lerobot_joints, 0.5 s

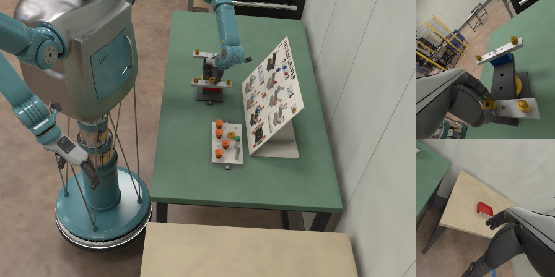R joints 10 143 -42 129 -30 5 156, 338 -455 1153, 0 0 -100, 100 0 0, 96, tips 15 -12 123, 21 106 124, 4 106 125. L joints 94 40 -117 91 -75 98 21, 377 305 983, -2 0 -100, 89 -45 -2, 23, tips 16 -28 124, 21 -66 125, 5 -66 125. Torso joints 413. Base. Camera 973 -1061 2198, -27 63 -72, 88 47 8
{"right_j1.pos": 9.7, "right_j2.pos": 143.0, "right_j3.pos": -41.9, "right_j4.pos": 129.0, "right_j5.pos": -29.5, "right_j6.pos": 5.2, "right_j7.pos": 156.0, "right_grip.pos": 100, "right_thumb_x.pos": 15.0, "right_thumb_y.pos": -12.0, "right_thumb_z.pos": 123.1, "right_index_x.pos": 21.2, "right_index_y.pos": 105.6, "right_index_z.pos": 124.3, "right_middle_x.pos": 4.0, "right_middle_y.pos": 106.3, "right_middle_z.pos": 125.3, "left_j1.pos": 93.8, "left_j2.pos": 40.5, "left_j3.pos": -117.3, "left_j4.pos": 90.9, "left_j5.pos": -75.2, "left_j6.pos": 98.5, "left_j7.pos": 21.0, "left_grip.pos": 24, "left_thumb_x.pos": 15.9, "left_thumb_y.pos": -28.3, "left_thumb_z.pos": 123.8, "left_index_x.pos": 20.7, "left_index_y.pos": -65.6, "left_index_z.pos": 125.3, "left_middle_x.pos": 4.5, "left_middle_y.pos": -66.4, "left_middle_z.pos": 125.2, "t1.pos": 413.1, "forward.pos": 0.0, "left.pos": 0.0, "turn_left.pos": 0.0}

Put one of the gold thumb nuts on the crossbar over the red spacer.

{"right_j1.pos": 9.3, "right_j2.pos": 142.8, "right_j3.pos": -41.9, "right_j4.pos": 129.0, "right_j5.pos": -29.6, "right_j6.pos": 4.8, "right_j7.pos": 156.0, "right_grip.pos": 100, "right_thumb_x.pos": 15.0, "right_thumb_y.pos": -12.0, "right_thumb_z.pos": 123.1, "right_index_x.pos": 21.2, "right_index_y.pos": 105.6, "right_index_z.pos": 124.3, "right_middle_x.pos": 4.0, "right_middle_y.pos": 106.3, "right_middle_z.pos": 125.3, "left_j1.pos": 99.3, "left_j2.pos": 40.3, "left_j3.pos": -126.5, "left_j4.pos": 116.1, "left_j5.pos": -108.0, "left_j6.pos": 96.4, "left_j7.pos": -10.4, "left_grip.pos": 7, "left_thumb_x.pos": 17.1, "left_thumb_y.pos": -46.5, "left_thumb_z.pos": 118.7, "left_index_x.pos": 20.3, "left_index_y.pos": -52.3, "left_index_z.pos": 121.1, "left_middle_x.pos": 4.3, "left_middle_y.pos": -60.0, "left_middle_z.pos": 122.9, "t1.pos": 415.0, "forward.pos": -0.1, "left.pos": 0.2, "turn_left.pos": 0.0}
